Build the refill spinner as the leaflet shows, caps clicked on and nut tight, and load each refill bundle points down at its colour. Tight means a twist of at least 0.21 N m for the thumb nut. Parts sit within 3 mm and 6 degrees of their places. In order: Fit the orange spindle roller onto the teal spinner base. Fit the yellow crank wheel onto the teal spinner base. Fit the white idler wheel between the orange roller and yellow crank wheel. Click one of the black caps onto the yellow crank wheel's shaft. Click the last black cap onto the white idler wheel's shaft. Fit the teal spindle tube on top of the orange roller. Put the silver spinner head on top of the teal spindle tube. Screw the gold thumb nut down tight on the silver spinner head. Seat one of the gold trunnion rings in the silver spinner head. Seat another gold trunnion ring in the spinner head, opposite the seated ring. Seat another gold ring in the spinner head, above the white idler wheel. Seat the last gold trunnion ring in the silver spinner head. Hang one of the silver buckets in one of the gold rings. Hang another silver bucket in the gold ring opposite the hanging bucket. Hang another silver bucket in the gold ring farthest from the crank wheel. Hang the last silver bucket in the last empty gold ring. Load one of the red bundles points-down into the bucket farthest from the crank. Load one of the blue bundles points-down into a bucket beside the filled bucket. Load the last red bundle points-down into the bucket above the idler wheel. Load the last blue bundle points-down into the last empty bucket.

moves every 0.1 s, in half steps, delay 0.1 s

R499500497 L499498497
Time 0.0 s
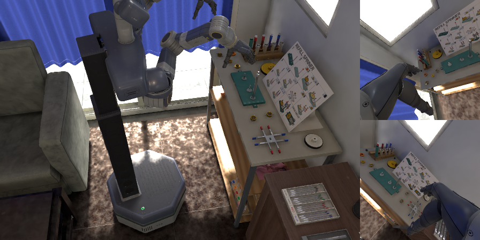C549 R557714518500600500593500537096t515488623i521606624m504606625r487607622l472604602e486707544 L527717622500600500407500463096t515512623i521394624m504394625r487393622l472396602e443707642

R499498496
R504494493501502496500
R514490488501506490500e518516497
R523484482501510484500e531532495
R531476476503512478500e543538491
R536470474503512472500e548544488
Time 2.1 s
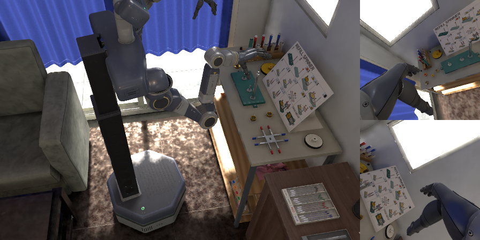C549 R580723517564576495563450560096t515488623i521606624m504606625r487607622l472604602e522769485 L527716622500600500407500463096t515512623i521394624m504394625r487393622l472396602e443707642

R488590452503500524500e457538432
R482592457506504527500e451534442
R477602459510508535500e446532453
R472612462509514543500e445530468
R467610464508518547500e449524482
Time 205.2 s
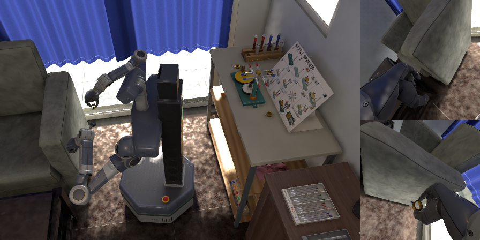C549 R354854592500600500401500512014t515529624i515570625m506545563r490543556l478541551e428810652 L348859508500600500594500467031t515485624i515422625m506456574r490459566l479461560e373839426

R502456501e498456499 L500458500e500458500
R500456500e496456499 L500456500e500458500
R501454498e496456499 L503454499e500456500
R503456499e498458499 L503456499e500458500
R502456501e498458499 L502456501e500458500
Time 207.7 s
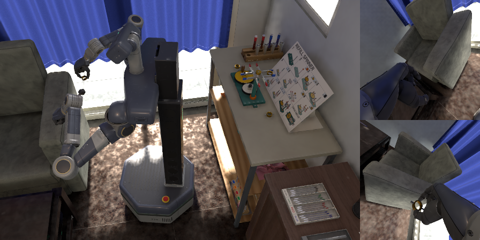C549 R354794592500600500401500512014t515529624i515570625m506545563r490543556l478541551e428749652 L348799508500600500594500467031t515485624i515422625m506456574r490459566l479461560e373778426

R502482501e496482499 L501482498e499484497
R503488499 L503488499e499490502
R500492500
hold
hold
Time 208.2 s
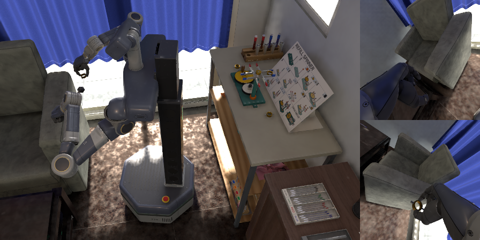C549 R354791592500600500401500512014t515529624i515570625m506545563r490543556l478541551e428744653 L348796508500600500594500467031t515485624i515422625m506456574r490459566l479461560e374774426

hold
R503494499 L500494500
R503484499e496486499 L502486501e500488500
R503474499e496474499 L503474499e500474500
R503464499e496464499 L503464499e501464498
R503454499e496456499 L503456499e500458500
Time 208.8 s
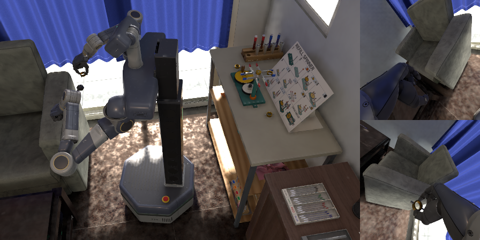C549 R354787592500600500401500512014t515529624i515570625m506545563r490543556l478541551e428741652 L348792508500600500594500467031t515485624i515422625m506456574r490459566l479461560e374771426

R502444501e496450499 L501446498e497450501
R503444499e496452499 L503444499e497450501
R503450499500500500500e496454499 L502448501e497454501
R503452499e496454499 L502452501e497454501
R503454499e498456499 L503456499e500456500
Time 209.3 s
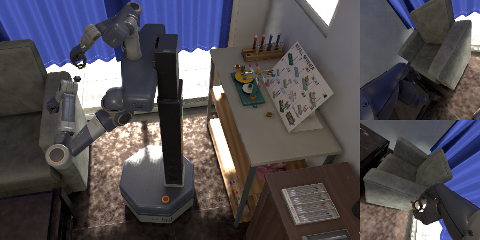C549 R354773592500600500401500512014t515529624i515570625m506545563r490543556l478541551e428728652 L348778508500600500594500467031t515485624i515422625m506456574r490459566l479461560e373758426

R503456499e498458499 L503458499e501458498
R503458499e498458499 L503458499e500460500
R500458500e498458499 L501458498e500460500
R500460500e496460499 L503460499e500462500
R503460499e496462499 L503460499e500460500
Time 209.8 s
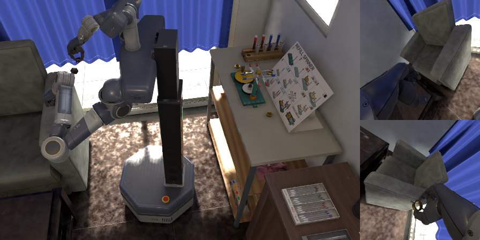C549 R354761593500600500401500512014t515529624i515570625m506545563r490543556l478541551e428716652 L348766508500600500594500467031t515485624i515422625m506456574r490459566l479461560e373746426

R503458499e498462499 L503460499e500460500
R503460499e498462499 L503462499e500464500
R503464499e498462499 L503464499e500466500
R503466499e497466501 L502464501e500466500
R503470499e497466501 L502470501e503466499
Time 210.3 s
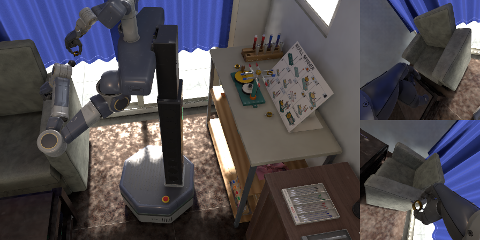C549 R354750592500600500401500512014t515529624i515570625m506545563r490543556l478541551e428706652 L348756508500600500594500467031t515485624i515422625m506456574r490459566l479461560e373735426

R503480499e497474501 L503482499e505478497
hold
hold
hold
hold
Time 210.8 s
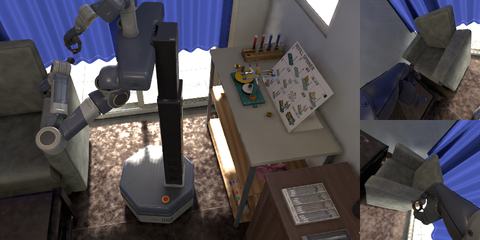C549 R354747592500600500401500512014t515529624i515570625m506545563r490543556l478541551e428701653 L348753508500600500594500467031t515485624i515422625m506456574r490459566l479461560e374730426

hold
hold
Re489526503
Re482548505
Re482544503
hold
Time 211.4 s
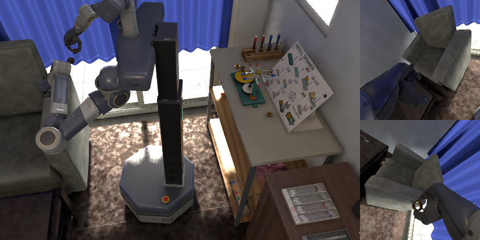C549 R354747592500600500401500512014t515529624i515570625m506545563r490543556l478541551e426706653 L348753508500600500594500467031t515485624i515422625m506456574r490459566l479461560e374730426

hold
L503498499
hold
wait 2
B500500499
B500500495
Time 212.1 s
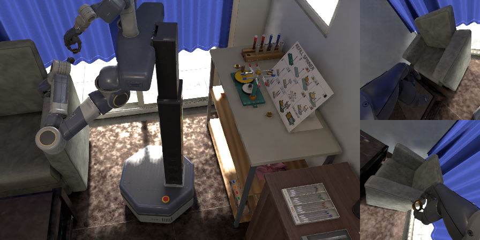C549 R354747592500600500401500512014t515529624i515570625m506545563r490543556l478541551e425709653 L348752508500600500594500467031t515485624i515422625m506456574r490459566l479461560e374730426

B500500490
B500500485
B500500480
B500500475
B500500471
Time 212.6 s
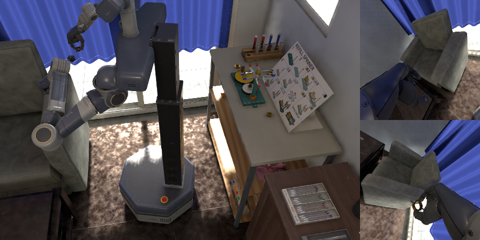C549 R358747598500600500402500518014t515529624i515570625m506545563r490543556l478541551e431709654 L347752514500600500593500462031t515485624i515422625m506456574r490459566l479461560e369730429

B500500466
B500500462
B500500458
B500500453
B500500449
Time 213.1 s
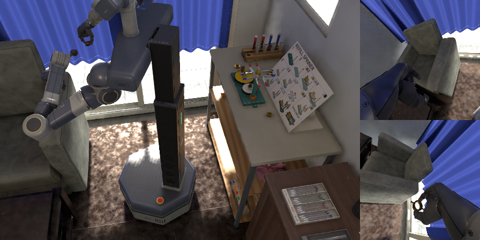C549 R369747611500600500405500532014t515529624i515570625m506545563r490543556l478541551e449709656 L346752529500600500586500449031t515485624i515422625m506456574r490459566l479461560e357730442

B500500446
B500500442
B500500438
B500500435
B500500433
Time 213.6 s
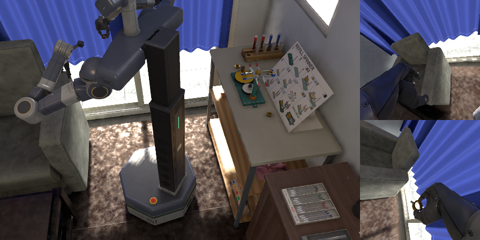C549 R390747627500600500415500552014t515529624i515570625m506545563r490543556l478541551e478709654 L350752553500600500572500431031t515485624i515422625m506456574r490459566l479461560e341730464

B500500430
B500500427
B500500425
B500500423
B500500420
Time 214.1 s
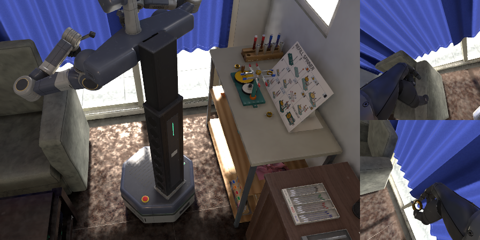C549 R421747640500600500433500574014t515529624i515570625m506545563r490543556l478541551e512709642 L362752580500600500550500414031t515485624i515422625m506456574r490459566l479461560e328730497

Rt501507499i501491498 B500500419
B500500418
B500500417
B500500416
B500500416
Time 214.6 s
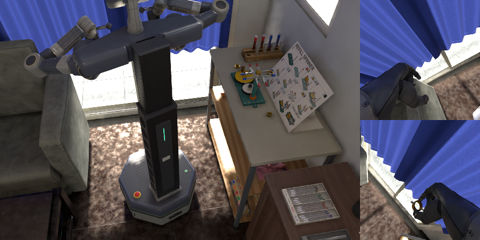C549 R459747644500600500459500591014t515528625i515569625m506545563r490543556l478541551e545709617 L384752606500600500521500402031t515485624i515422625m506456574r490459566l479461560e326730537

B500500416
B500500416
B500500416
B500500416
B500500417
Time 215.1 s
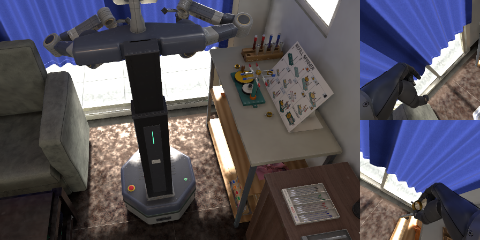C549 R497747636500600500491500600014t515528625i515569625m506545563r490543556l478541551e570709582 L413752624500600500488500401031t515485624i515422625m506456574r490459566l479461560e337730578

B500500419
B500500421
B500500422
B500500424
B500500427
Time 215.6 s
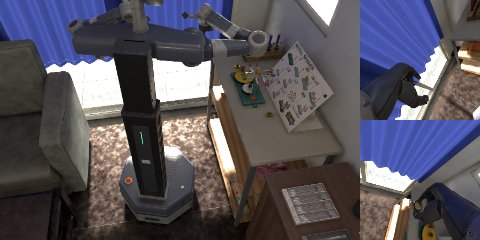C549 R529747617500600500522500598014t515528625i515569625m506545563r490543556l478541551e582709543 L446752631500600500458500409031t515485624i515422625m506456574r490459566l479461560e359730611

B500500429
Rt501509498 B500500431
B500500434
B500500438
B500500442
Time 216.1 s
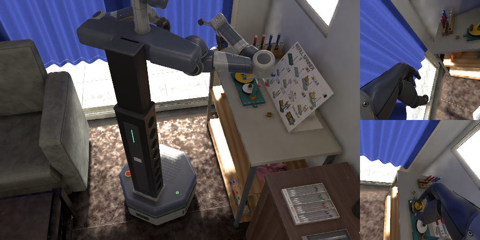C549 R551747593500600500547500588014t515528625i515569625m506545563r490543556l478541551e582709507 L474752629500600500435500424031t515485624i515422625m506456574r490459566l479461560e385730633

B500500445
B500500448
B500500452
B500500457
B500500461
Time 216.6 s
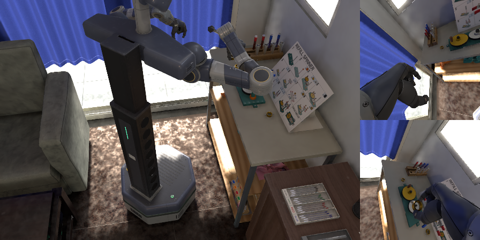C549 R562747572500600500564500577014t515528625i515569625m506545563r490543556l478541551e575709481 L494752623500600500421500438031t515485624i515422625m506456574r490459566l479461560e409730645

B500500465
B500500470
B500500475
B500500479
B500500483
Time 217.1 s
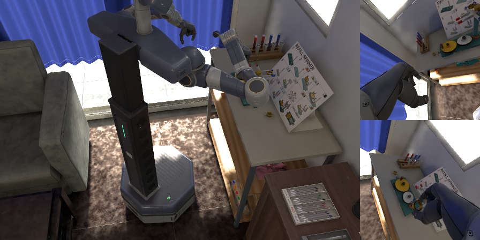C549 R567747558500600500573500569014t515528625i515569625m506545563r490543556l478541551e569709465 L506752617500600500415500448031t515485624i515422625m506456574r490459566l479461560e425730649

B500500488
B500500493
B501500496
B505502491
B512505480
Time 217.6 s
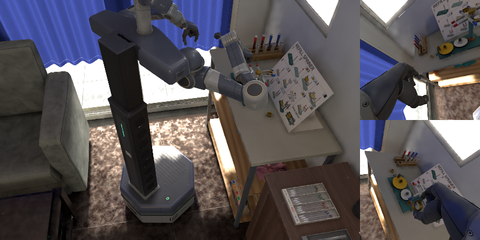C549 R568747554500600500575500566014t515528625i515569625m506545563r490543556l478541551e566709461 L509752615500600500413500451031t515485624i515422625m506456574r490459566l479461560e430730651

B519507466
B526509454
B532511444
B537512436
B540513430
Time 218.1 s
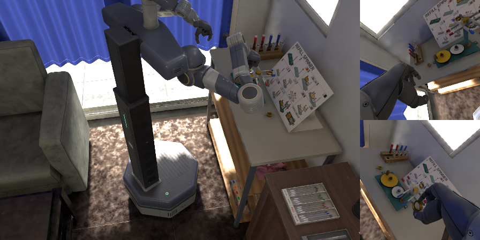C549 R578747548500600500585500552014t515528625i515569625m506545563r490543556l478541551e562709456 L530752617500600500406500466031t515485624i515422625m506456574r490459566l479461560e454730663

B541514427
B541513427
B540513430
B538512434
Rt500509498 B534511441
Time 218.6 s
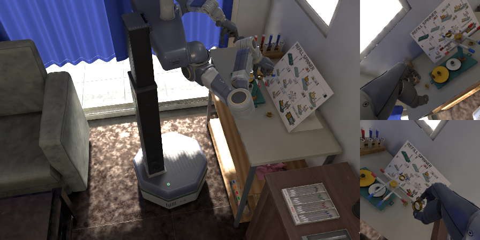C549 R592747533500600500596500527014t515528625i515569625m506545563r490543556l478541551e551709449 L565753613500600500400500494031t515485624i515422625m506456574r490459566l479461560e505730678

B528510450
B522508461
B515505473
B507503487
hold
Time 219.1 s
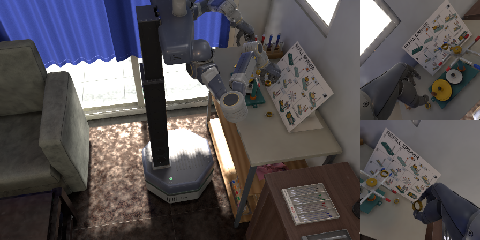C549 R598747523500600500599500512014t515528625i515569625m506545563r490543556l478541551e543709446 L584753606500600500400500509031t515485624i515422625m506456574r490459566l479461560e538730680

hold
hold
hold
R501500504
R493504517
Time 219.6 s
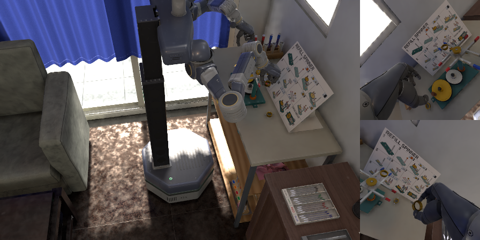C549 R598747522500600500599500512014t515528625i515569625m506545563r490543556l478541551e543708446 L583752606500600500400500509031t515485624i515422625m506456574r490459566l479461560e539730680

R482508530
R474514548
R467518565501498498500
R463524574501496498500e576482552
R462526580500496500500e585476567
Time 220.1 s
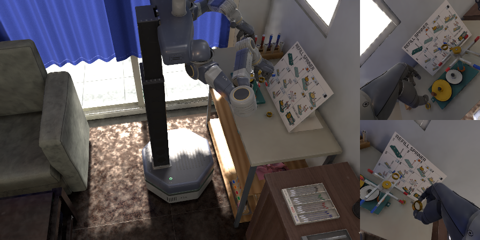C549 R592751535501600500599499513014t515528625i515569625m506545563r490543556l478541551e553707452 L583752606500600500400500509031t515485624i515422625m506456574r490459566l479461560e539730680

R458528583500496500500t501511497i502490498e591482582
R457528581501496498500t501510497i502491498e588492593
R462526574501496498500t501512497i502489498e576498598
R467524563t501513497i502487497e560500589
R481526540t501511497i501489497
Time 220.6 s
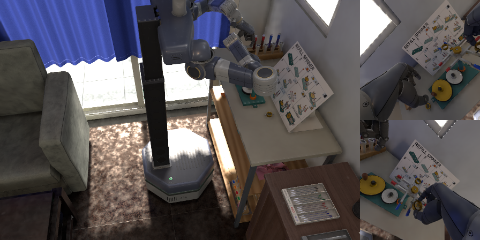C549 R582758555501600500599499516014t515529624i516570625m506545563r490543556l478541551e577703475 L584752606500600500400500509031t515485624i515422625m506456574r490459566l479461560e539730680

R492526518500502500500t500508498i500492498
R498516506
Rt501508498
hold
hold
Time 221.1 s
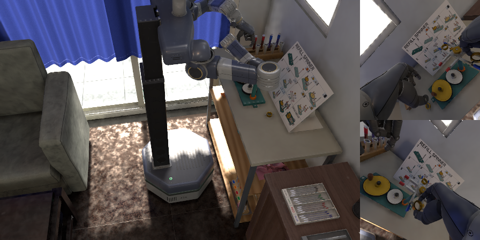C549 R580764561501600500599499516014t515528624i515570625m506545563r490543556l478541551e582705484 L583752606500600500400500509031t515485624i515422625m506456574r490459566l479461560e539730680

hold
hold
R498500499
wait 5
R496498499
hold
hold
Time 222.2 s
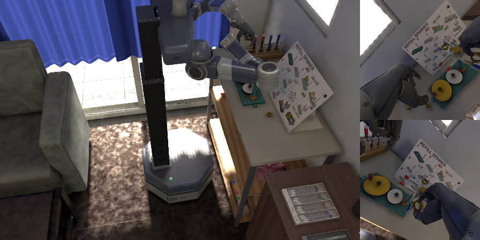C549 R580764561501600500599499516014t515528624i515570625m506545563r490543556l478541551e582705484 L583752606500600500400500509031t515485624i515422625m506456574r490459566l479461560e539730680

hold
R499502497
R499506497500502500500
R499510497
R498510499
R498510499
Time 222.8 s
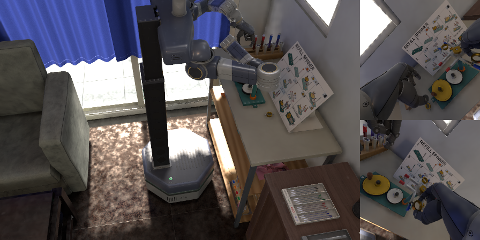C549 R580765560501600500599499515014t515528624i515570625m506545563r490543556l478541551e582705484 L583752606500600500400500509031t515485624i515422625m506456574r490459566l479461560e539730680

R496510499
R496510499
R497508501
hold
R498498499t501510497i502490498
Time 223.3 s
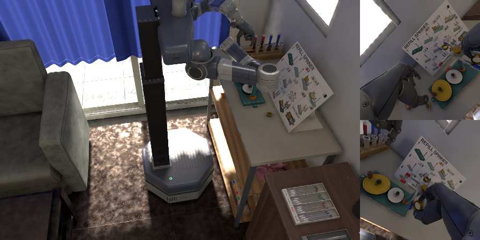C549 R580768560501600500599499515014t515528624i515570625m506545563r490543556l478541551e583707484 L583752606500600500400500509031t515485624i515422625m506456574r490459566l479461560e539730680

Rt501512497i502489498
hold
R498500499t501511497
hold
hold
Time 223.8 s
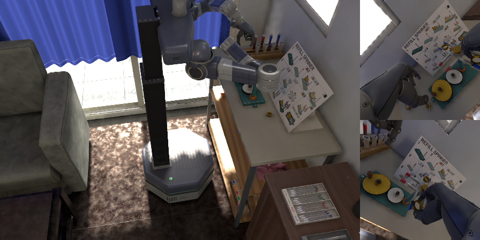C549 R580768560501600500599499515014t515529624i515570625m506545563r490543556l478541551e583707484 L583752606500600500400500509031t515485624i515422625m506456574r490459566l479461560e539730680

R498498499t501510498i501489498 L497514510500506500500
R498496499t500504499i500495499 L500530521500514500500
Rt500499500i500501500 L498544531500524500500
R498492499t500499500i500502500 L498554537500530500500
R496478499500498500500t500497500i500503500 L498556537498532499500e412548520
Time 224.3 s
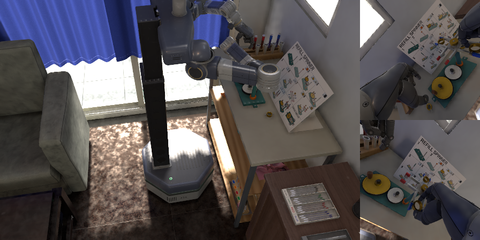C549 R580767560501600500599499515016t515527624i515571625m506545563r490543556l478541551e583707484 L584760611499600500403499523031t515485624i515422625m506456574r490459566l479461560e530737683

R497466497500494500500t500496500i500504500 L499552535501534498500
R499472485500484500500t500489500i500507500m500499504r500499502l500499501 L500550534501534498500
R501484471500472500500i500505500m500498507r500498506l500498505 L500548532500534500500
R501498465500466500500m500498507r500498504l500499504 L499546529500536500500
R498508466500466500500m500500506r500497504l501498504e436516412 L499546529500536500500
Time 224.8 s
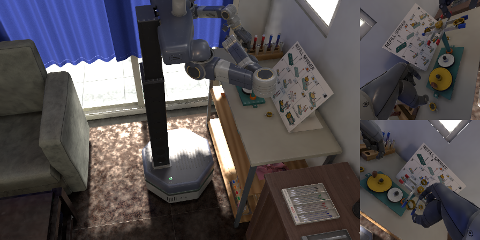C549 R580761556501600500595499530028t515517624i515578625m506543568r490542559l478540554e577705475 L584775621500600500415500553031t515485624i515422625m506456574r490459566l479461560e509747686

R498510468500466500500m500501505r500498504l501499504e430516423 L500546532500534500500
R499512470500466500500l501500504e427520428 L500546534501534498500
R498512472502464501500e423518439 L500548534501534498500
R498510472502464501500t500499500r500500502e424514450 L498548533500534500500
R498510472500466500500l500500501 L498550531502536501500
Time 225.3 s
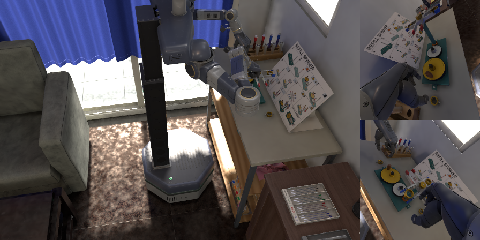C549 R580764548500600501580499560030t515516624i515578625m506544574r490539564l479539559e557710454 L584788630500600499437500578031t515485624i515422625m506456574r490459566l479461560e502751685

R498510472500466500500r500501501 L500552532502536501500
R500510473500466500500r500501501 L500558527500534500500e511506491
R500512473500466500500 L500562519501530498500e514510490
R498512472498466499500 L499554510501524498500e516512490
R498510472500464500500 L497540503500516500500
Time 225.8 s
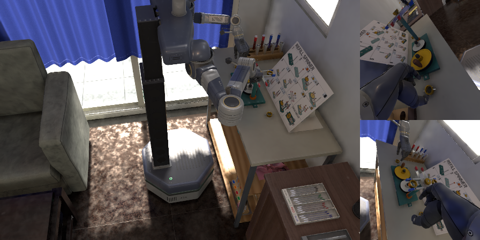C549 R581768541500600501557499582031t515515624i515578625m506544574r490540566l479539560e541712445 L585804637500600500464500593031t515485624i515422625m506456574r490459566l479461560e504755683

R499510470500464500500 L498520499500508500500
R499512470500466500500
R500512468498466499500e486526498
R500514468498464499500e492524499
R498514468500468500500e490520499
